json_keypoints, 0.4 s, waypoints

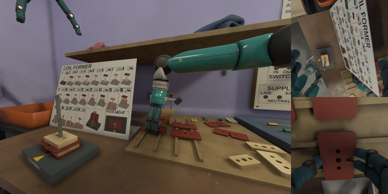R 544 -61 30, 1 13 -99, -93 37 4, 50, tips 0 -36 145, 12 31 146, -12 31 146. L 563 292 400, 14 -5 -99, 75 -64 14, 126, tips 0 75 145, 12 -74 147, -12 -74 147. Base. Head -3 6. Camera 184 -6 183, 99 -6 -10, -6 -100 0
{"right": {"points": [542.4, -77.5, 149.0, 576.5, -74.3, 28.8, 511.5, -48.3, 31.4], "thumb": [0.0, -35.8, 145.0], "index": [11.5, 31.5, 146.3], "middle": [-11.5, 31.2, 146.4]}, "left": {"points": [545.8, 297.7, 518.4, 617.9, 244.7, 410.1, 507.7, 338.4, 389.5], "thumb": [0.0, 75.1, 145.4], "index": [11.5, -74.0, 146.6], "middle": [-11.5, -74.0, 146.6]}, "base": [0.0, 0.0, 0.000], "head": [-0.060, 0.098]}

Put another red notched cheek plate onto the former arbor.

{"right": {"points": [493.5, -61.2, 179.7, 520.5, -56.1, 59.7, 469.7, -34.6, 61.9], "thumb": [0.0, -11.6, 138.2], "index": [11.5, 12.8, 141.5], "middle": [-11.5, 12.3, 141.6]}, "left": {"points": [545.8, 297.7, 518.7, 618.0, 244.8, 410.4, 507.7, 338.4, 389.7]}, "base": [0.1, -0.1, 0.000], "head": [-0.061, 0.100]}
